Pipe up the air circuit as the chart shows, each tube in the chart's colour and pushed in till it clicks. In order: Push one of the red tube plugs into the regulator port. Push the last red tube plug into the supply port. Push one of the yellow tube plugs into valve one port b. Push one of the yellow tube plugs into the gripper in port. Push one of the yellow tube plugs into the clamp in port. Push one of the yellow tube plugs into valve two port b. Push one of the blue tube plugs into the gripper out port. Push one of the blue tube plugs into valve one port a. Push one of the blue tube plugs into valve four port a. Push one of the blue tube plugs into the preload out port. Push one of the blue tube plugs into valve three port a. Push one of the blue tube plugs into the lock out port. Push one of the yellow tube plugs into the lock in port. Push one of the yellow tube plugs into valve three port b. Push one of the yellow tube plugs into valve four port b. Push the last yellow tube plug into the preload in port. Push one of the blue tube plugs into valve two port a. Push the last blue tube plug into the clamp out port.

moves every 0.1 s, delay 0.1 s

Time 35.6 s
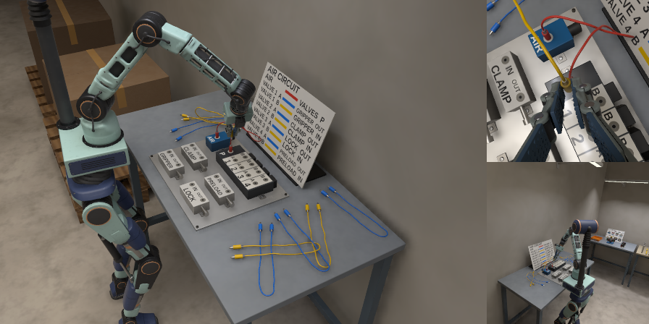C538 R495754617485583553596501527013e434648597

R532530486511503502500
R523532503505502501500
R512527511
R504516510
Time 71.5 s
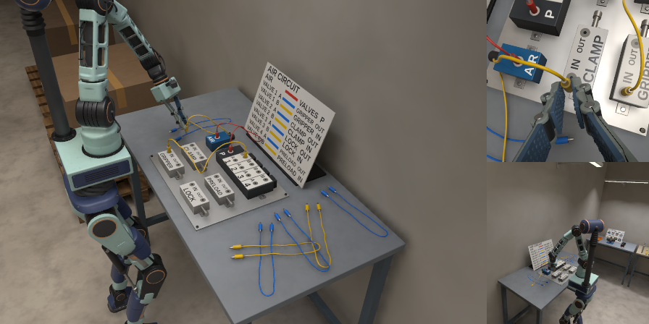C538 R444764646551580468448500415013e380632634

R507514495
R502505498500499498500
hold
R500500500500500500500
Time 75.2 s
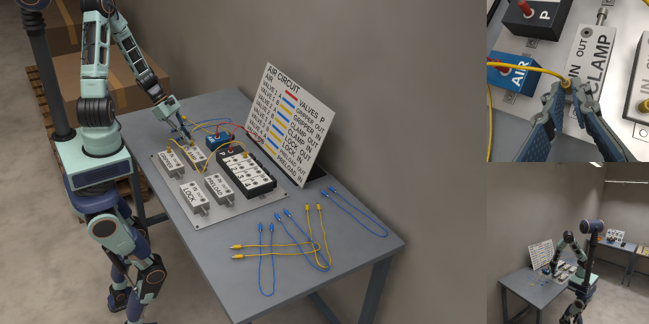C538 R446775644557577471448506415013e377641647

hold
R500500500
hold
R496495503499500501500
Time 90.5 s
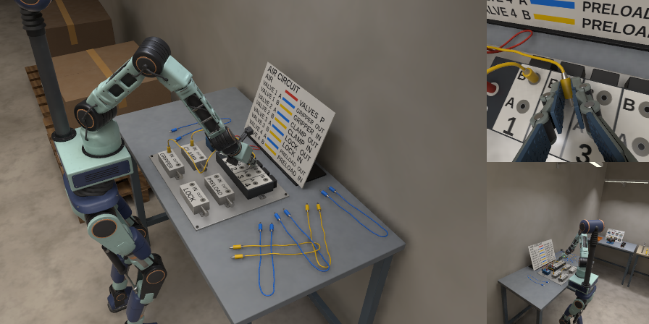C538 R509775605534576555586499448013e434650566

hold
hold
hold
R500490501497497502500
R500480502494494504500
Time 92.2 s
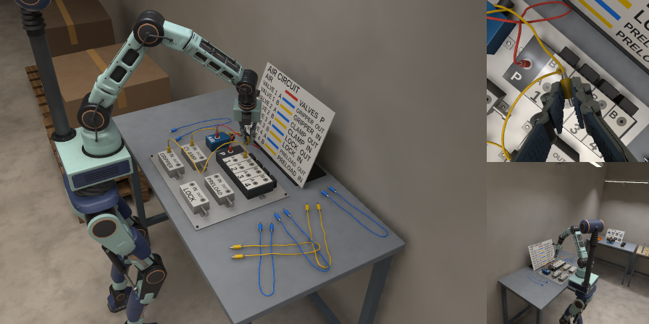C538 R506753615502598520600500491013e429640598

R496494511497497501500
hold
R500500500500500500500
hold
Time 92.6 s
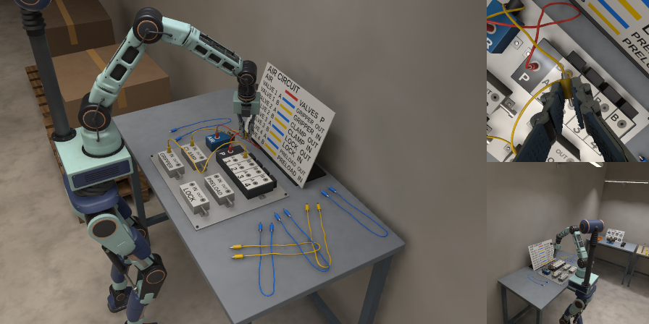C538 R505751618501598517600500494013e428640600

hold
R493498516499507500500
R485495532497515501500
R481494540494522501500
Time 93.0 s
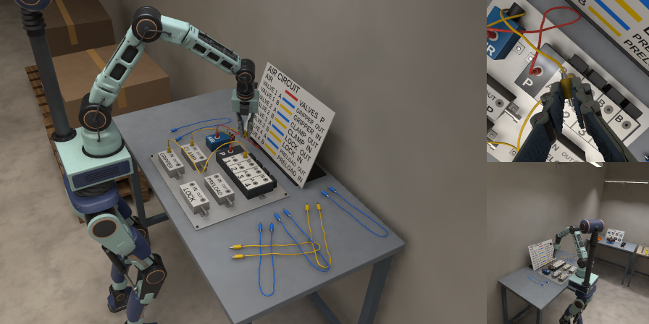C538 R502750625502599515599500483013e425638604

R482495539494527502500
R483498536494531503500
R485499534494532504500
R485500534494533504500e493505531
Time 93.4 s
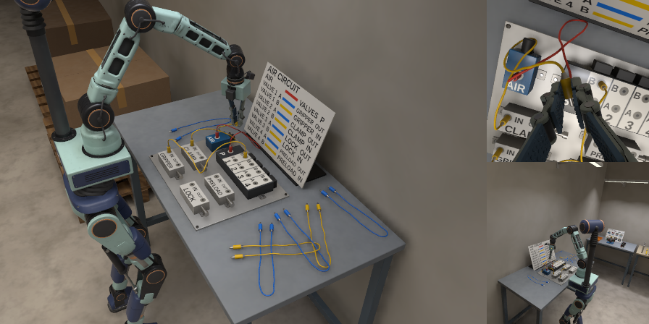C538 R495749641503600505582500443013e419637616

R486501533495534505500e496508531
R487502533496534505500
R488503531496534506500
R489505531497534507500
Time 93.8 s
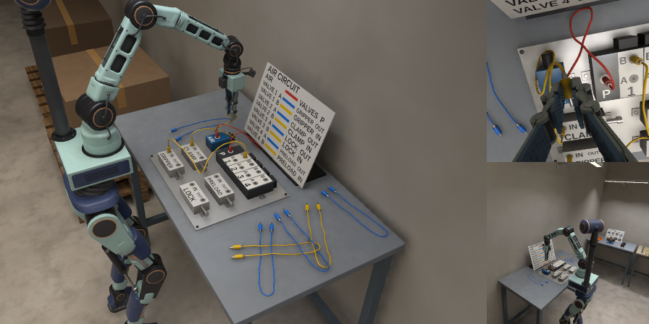C538 R489749655496600498544500410013e418641628

R489506531498535507500
R490507530499535507500
R491507530500534507500
R492508530501534507500
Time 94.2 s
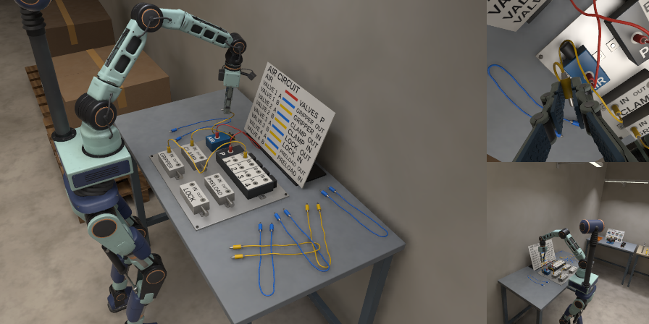C538 R484752670484599502487500401013e421648636

R493509531502535507500
R494510530503534506500
R495511530503534506500
R496513531504534506500
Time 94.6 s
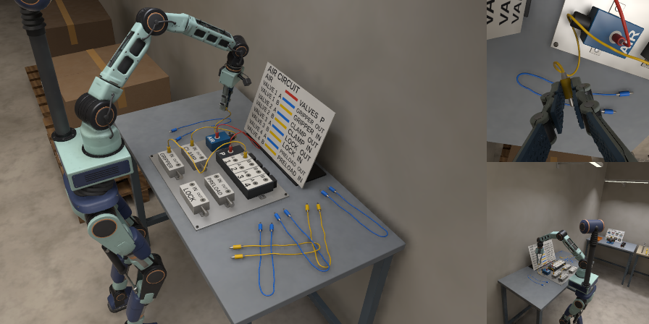C538 R481757683478596515440499420013e423652641

R498513531505534505500
R500515532506534504500
R502516532506533503500
R504517533506533502500
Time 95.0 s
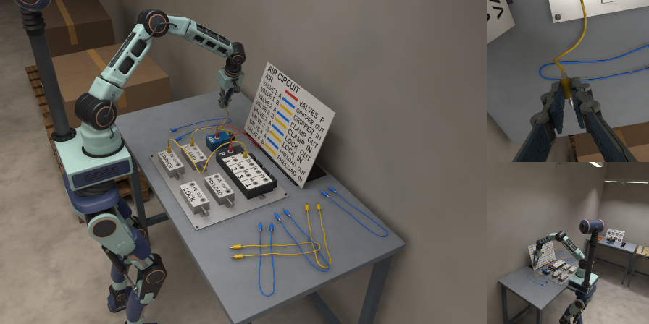C538 R481763696483594531412499453013e423655644

R506518533506533501500e492504512
R509520534506532501500e493508514
R513522535506530500500e495512515
R518523535505523499500e500518517
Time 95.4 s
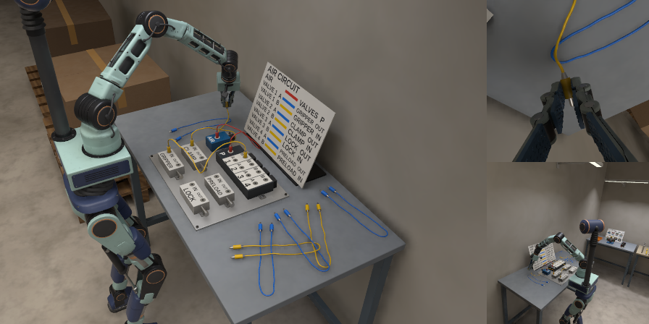C538 R486773712500590544400499503013e421659649

R521522537504517499500
R524519536502509499500
R523516533
R519511527
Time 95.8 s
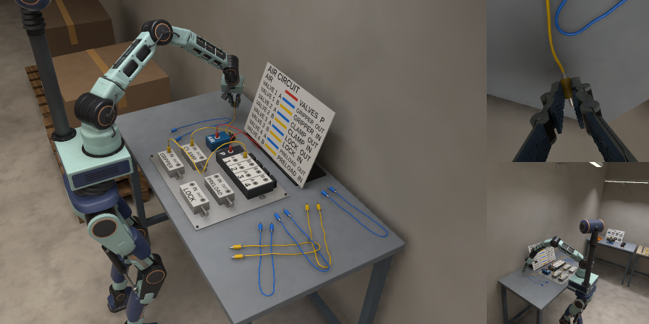C538 R495781727505589545401499514013e425672658

R514507520
R508502511
R503501504501500499500
hold
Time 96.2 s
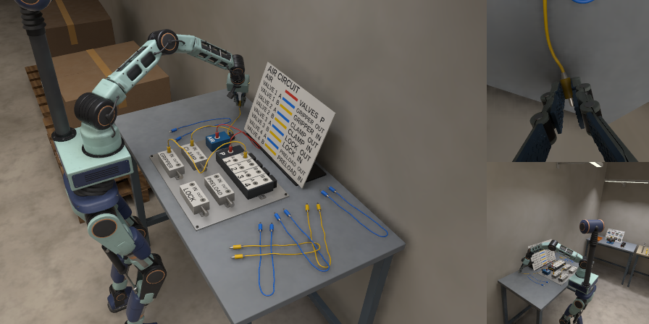C538 R498782731506589546401499514013e427679659

hold
hold
hold
R500504500502500499500
R500509500504500499500
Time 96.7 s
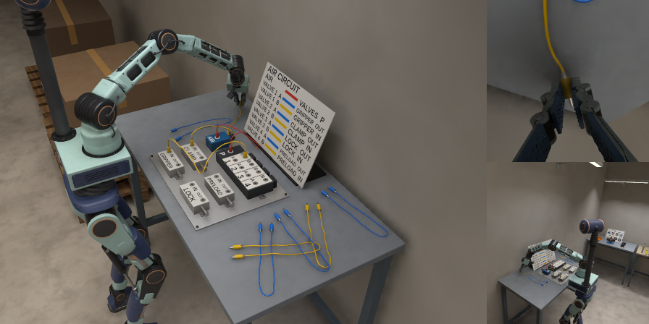C538 R498782731507588547401500514013e427678659

R500511499507500499500
R500511498509500499500
R500508499511500499500
R500507500513500498500
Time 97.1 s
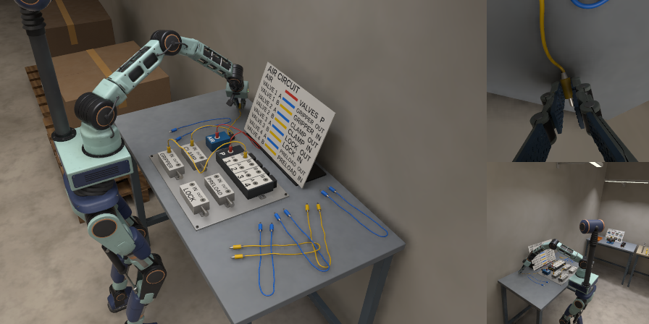C538 R498786731509579560401500514013e432677654

R500507500514500498500
R500507501513500499500
R500508501511500499500
R500509502509500499500
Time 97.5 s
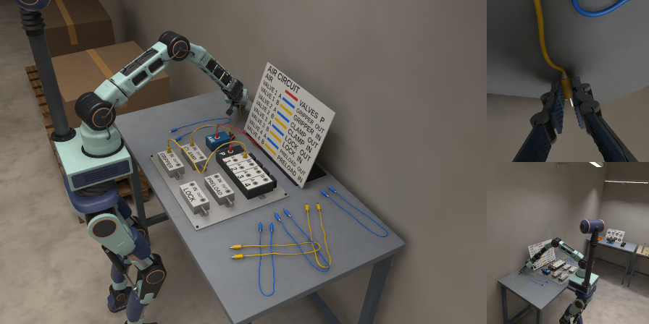C538 R498787731511568573401500515013e441677644

R500510502506500499500
hold
hold
hold
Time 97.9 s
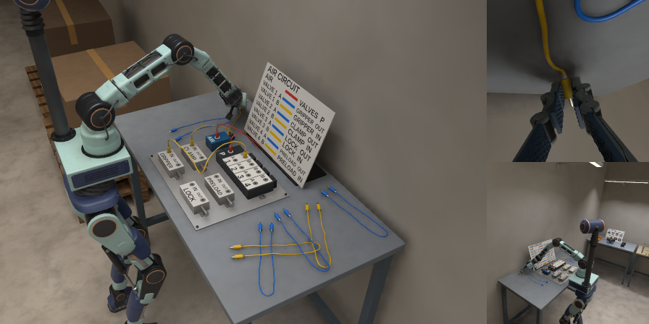C538 R498787730512564576401500515013e443677641

hold
R500507502
R499504502
R499502502
R500501502500499500514
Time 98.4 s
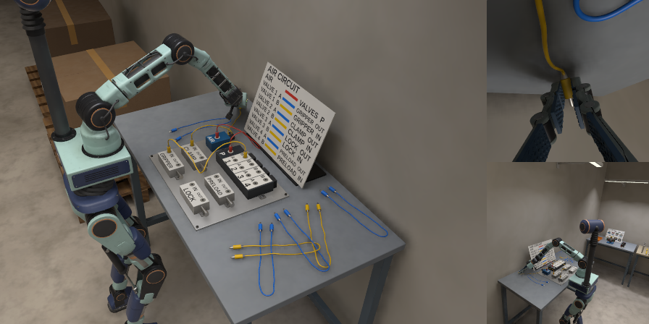C538 R498786731512564576401500515013e443677641

hold
hold
hold
hold
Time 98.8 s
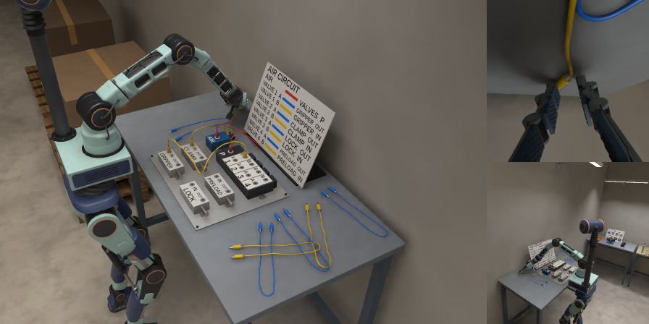C538 R498787731511564576401500514027e443677642

hold
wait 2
R500496500500500500503
R500492500500502500505
R499493500500508500500e492488501
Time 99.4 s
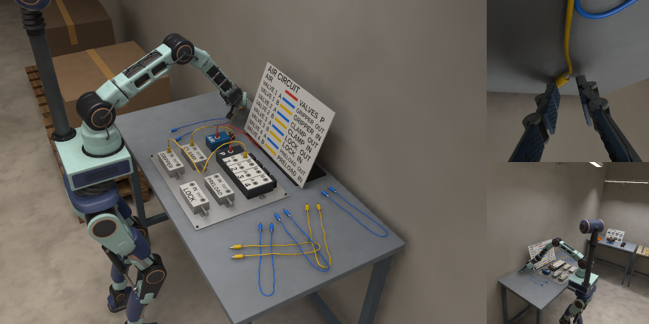C538 R498785731513564576401500517032e443676641

R497498500500515500500e488486504
R497502499500518500500
R499504498499519500500
R500505499499519501500
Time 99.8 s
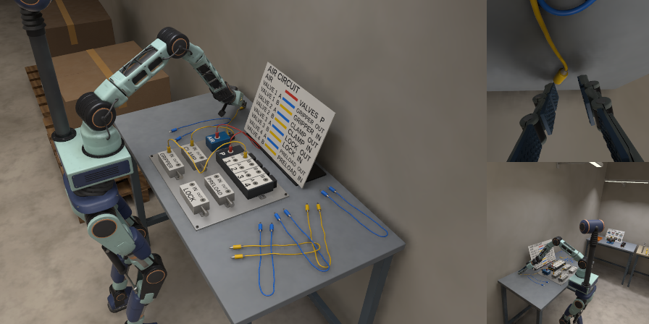C538 R497786730532564570409500542032e436671645

R501505500499519500503
R503506500499516500503
R502507501500512500500e473507528
R502507501500507499500e480508521
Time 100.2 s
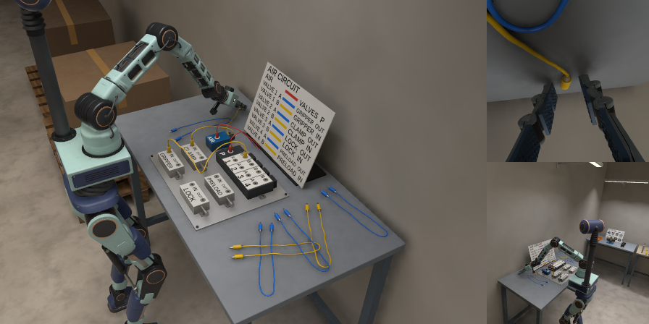C538 R498788731545565562419499559035e425672657

R501506501e489508513
R500505500e495505506
R500505500e499503503
R500505500500500501497e501502501
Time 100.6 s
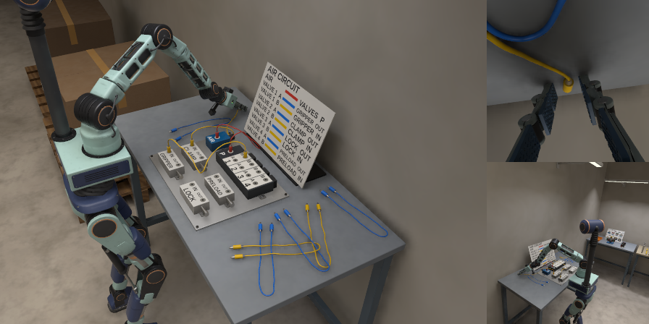C538 R498788731547564561420500560035e422673660

hold
hold
R499505501499500501500
hold
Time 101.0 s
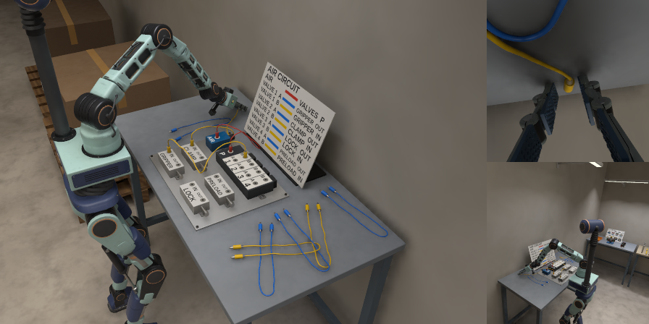C538 R498788731547564561420500561032e422673660

hold
R499504501
R499502501500500501490
R499502501500500501490
R499502501500499501490
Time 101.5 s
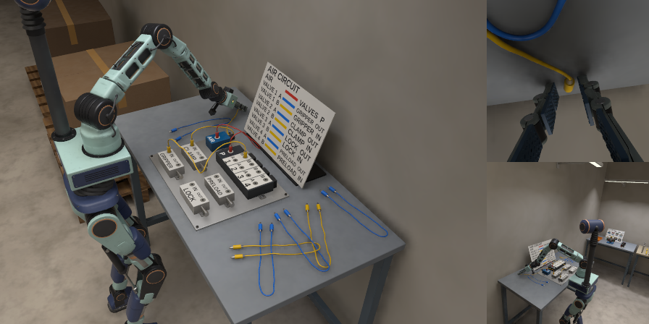C538 R498788731547564561421500561022e421673660

R499502501500499500478
hold
hold
R499502501500500501500
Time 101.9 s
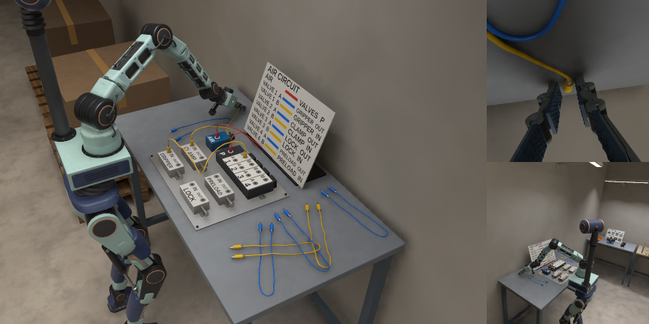C538 R498789731547564561420500560020e421673660

hold
hold
hold
R499500500
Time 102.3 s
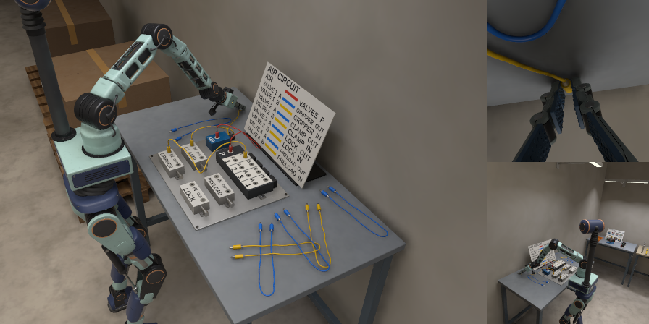C538 R498789731547564561421500561013e422673660

R497490499499498501500
R494478497498495501500
R487467493497489503500
R480463489496485504500
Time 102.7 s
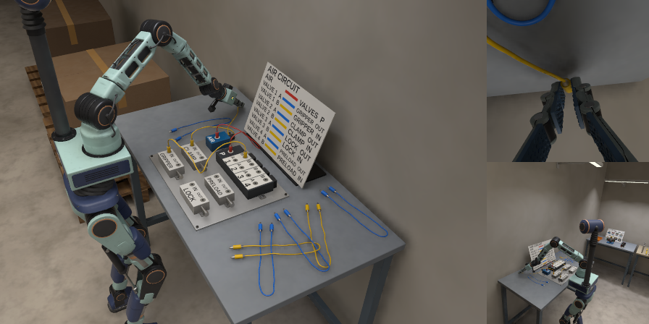C538 R495781729541567563416500554013e424665653

R483468488496485503500
R487479491496488502500
R491486493497490502500
R492486494498491502500
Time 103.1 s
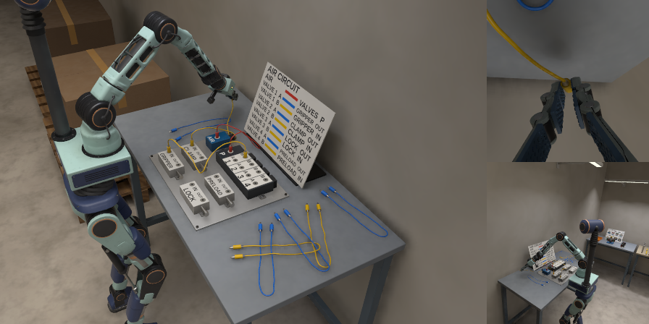C538 R488770725526572564407500537013e432655634

R493485493498492501500
R492486492497492501500
R486481489495487502500
R481471481492479502500
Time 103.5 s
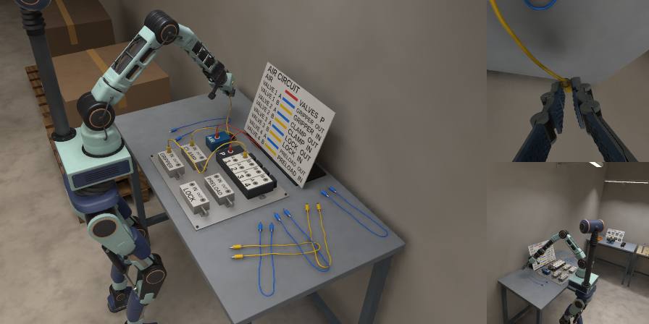C538 R484761721514576564402500521013e430650630

R478465472490473502500
R478464468488471501500
R480466468488470500500
R482466468488469498500
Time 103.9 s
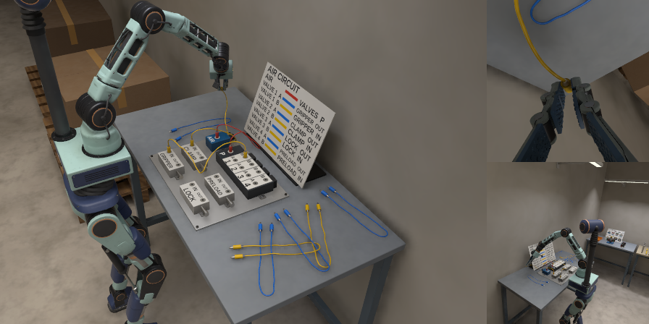C538 R476748709492584553401501484013e421643628

R485468466488469497500
R486469465489469496500
R488470464490468495500
R490472463490468494500
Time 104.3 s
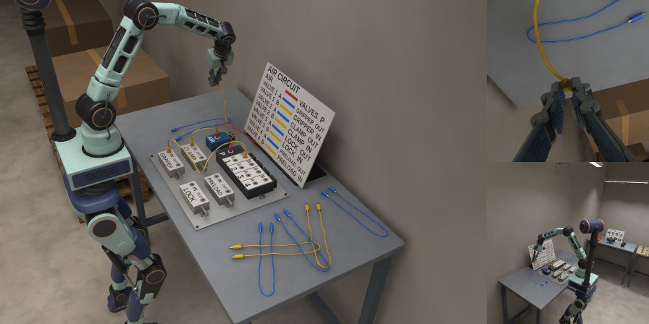C538 R469733692479593529421501438013e417639625

R492474462491469493500
R494474461492468491500
R497476461493468491500
R499478460494468490500
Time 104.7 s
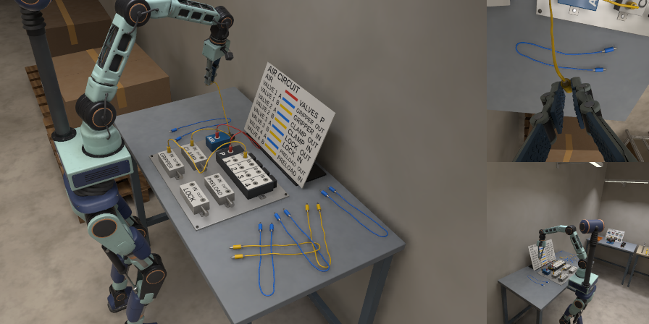C538 R467724677482598511452501412013e410634620

R502479458495469490500
R505479457497469489500
R508481456499469488500
R511483456500469488500
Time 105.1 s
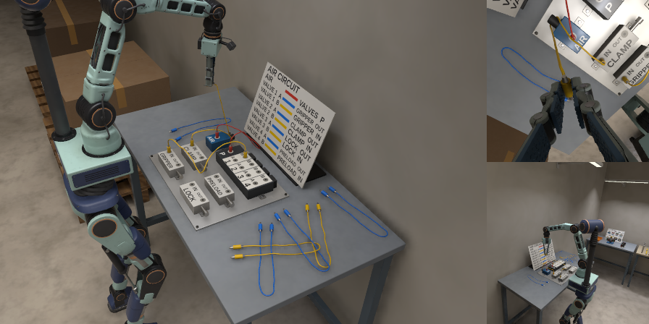C538 R470717658496600501495501400014e400627611

R515485455501469488500
R517488455501471489500
R522492454503472489500
R525496454504473490500
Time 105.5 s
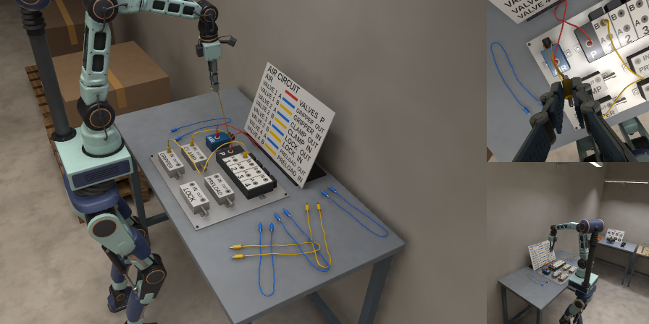C538 R477713639511599506539501408013e391624601

R529498454505474491500
R533499453505476491500
R535502456505479492500
R539506456505482493500
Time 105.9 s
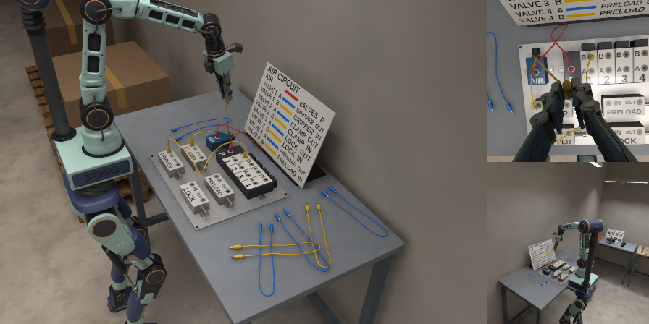C538 R490715622518596519570501428014e393624597

R538506461503487495500
R531512473
R520512487
hold
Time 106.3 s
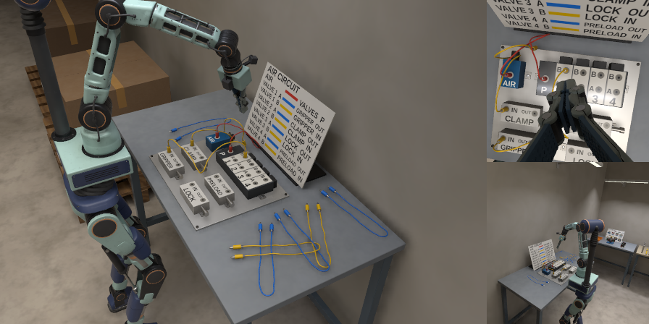C538 R503719609519595524578501437000e406627596

hold
R499499500
hold
hold
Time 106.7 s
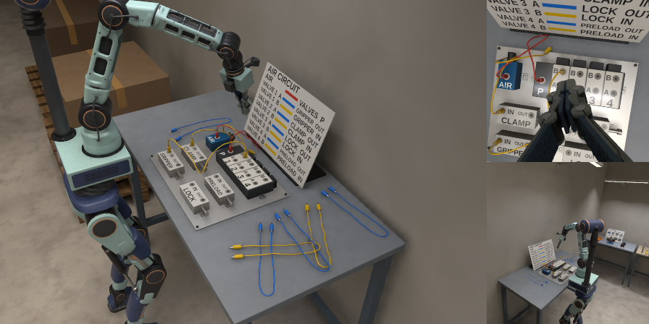C538 R504719608519595524578500437000e406627596

R491501517498498501500
R482503533496495503510
R477506544492489506509
R477510545487485509514
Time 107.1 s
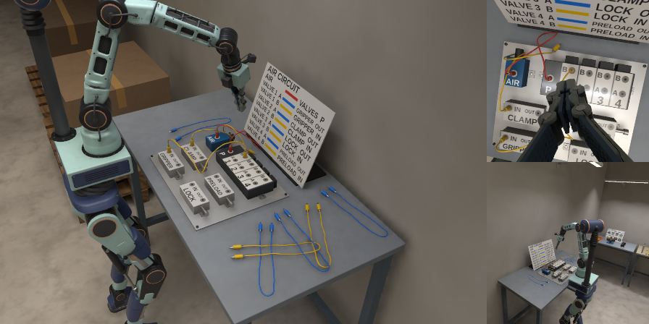C538 R497720620513597519583500444007e404627599

R480514544484482509500
R482515542483481508512
R483517539481480508500
R484518538480479507506
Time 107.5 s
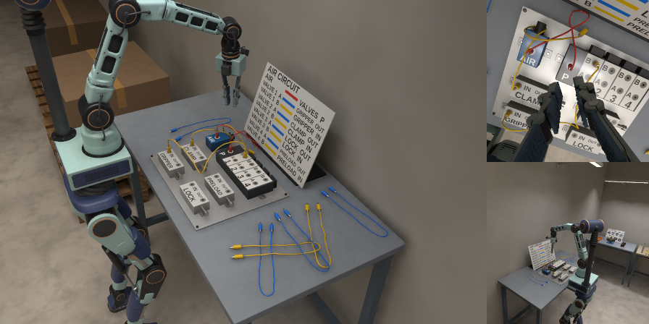C538 R488727640498600490596500473024e412632611

R485520537480479505500
R486521537479479503500
R488522534479479501500
R488524534479479500500
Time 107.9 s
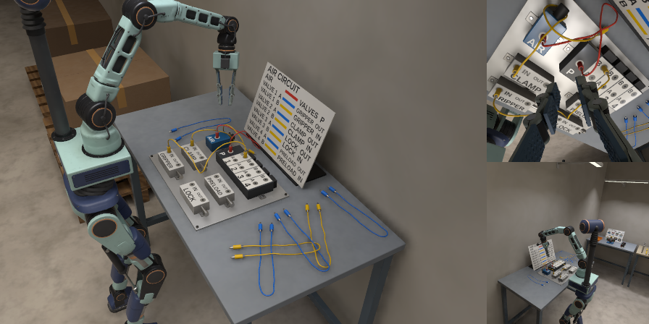C538 R483735654500593463600500500026e418641629

R488526534480479498500
R489529535480479496500
R489533534482481495500
R490536532484483494500
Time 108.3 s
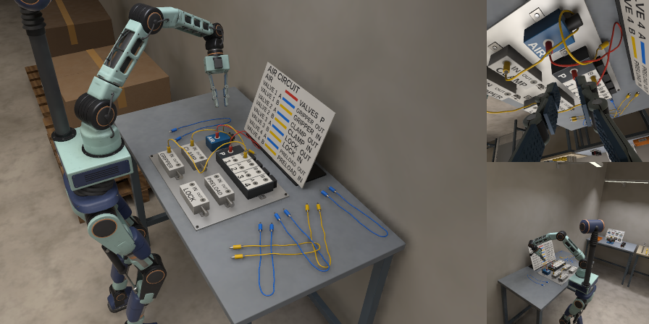C538 R478748669519578440595500530026e417655649

R493536525487486495500
R495536519491490496500
R498532509496494498500
R500526502
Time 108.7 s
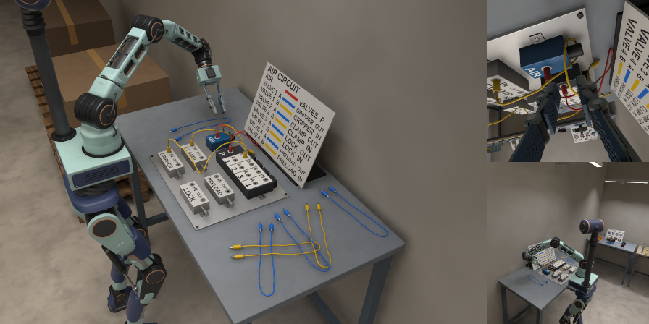C538 R476764678533566433589501545026e414668662

R501515498
hold
R500500500
hold
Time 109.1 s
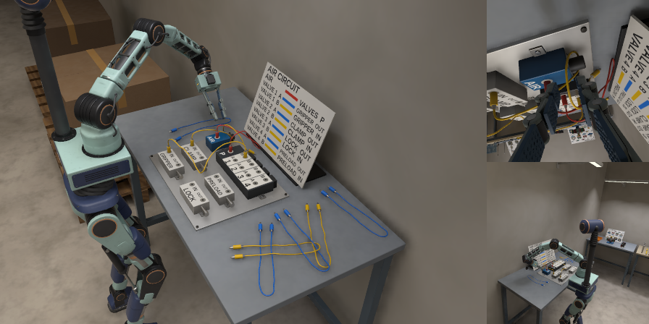C538 R476767677533567433589500545026e415670663

R501501498
R504506490
R507511482
R508512481
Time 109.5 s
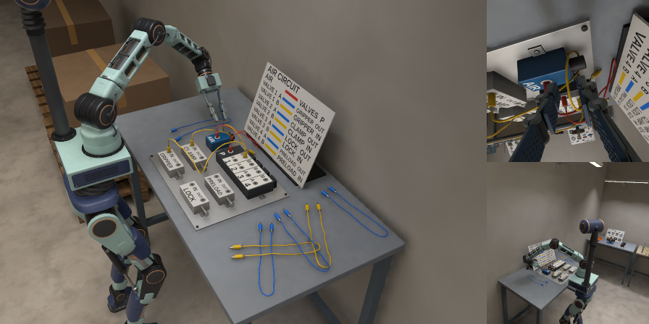C538 R478769673533567433589501545026e416669662

R506511486
R504509491
R503506494
hold
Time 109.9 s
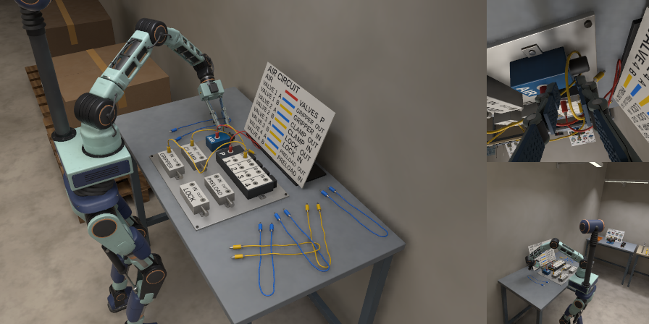C538 R480773669533567433589501545026e417670661

hold
R500500500500500500474
hold
hold
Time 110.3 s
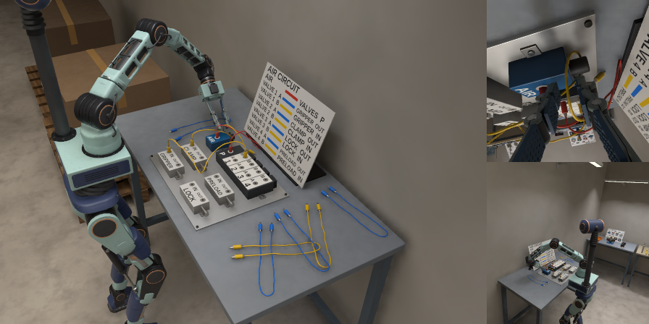C538 R480773668533567433589501545016e417670661

hold
hold
hold
R500500502
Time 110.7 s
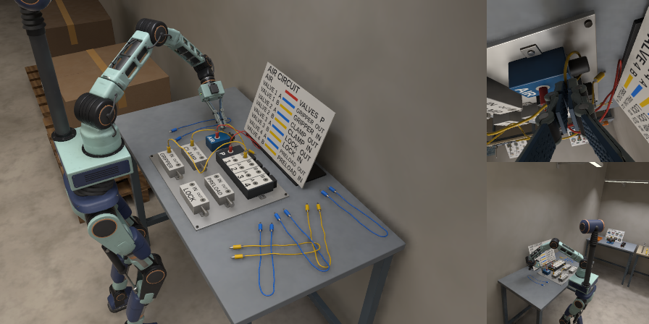C538 R480773668533567433589501545003e417670661

R501502508500501500500
R502504515500503500500
R507508523500505499500
R512511529500507499500
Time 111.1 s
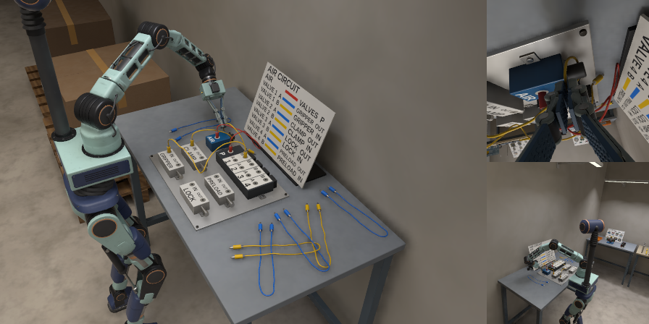C538 R481775675530567432591500541003e419677664

R514511527500508500500
R515509524501508500500
R516508521501507500500
R514506519500505500500
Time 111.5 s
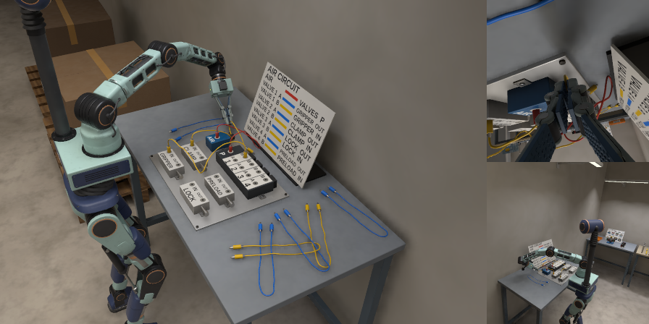C538 R488779686521567429596501528003e425701668

R509504513500503499500
R504501507500502499500e501549496
Re500532496
hold
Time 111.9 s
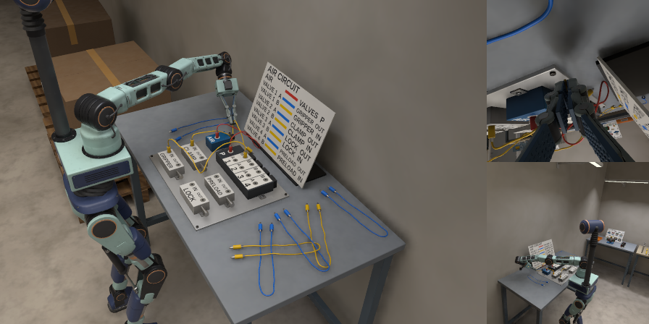C538 R490780688519567428597500525003e427723667

hold
R500499503501499500500
Re498499501
hold
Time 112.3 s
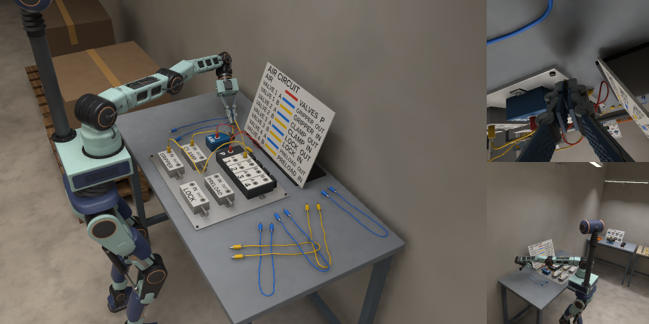C538 R490780688519566428597501526003e427723667

hold
hold
R501498504501497500500e497467504
R500498503502495500500
